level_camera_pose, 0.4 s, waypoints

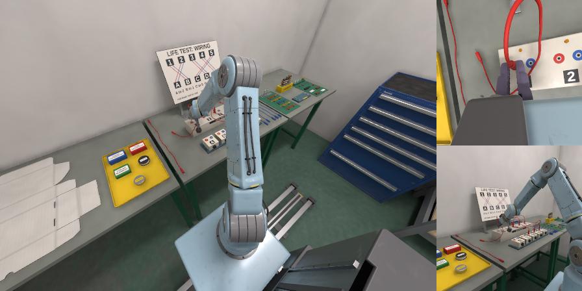R -164 530 704, -42 70 57, 80 0 60, 11. Base. Camera 1498, 0 74 67, 100 0 0
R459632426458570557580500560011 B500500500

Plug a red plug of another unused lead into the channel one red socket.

R459637426458570557581500559000
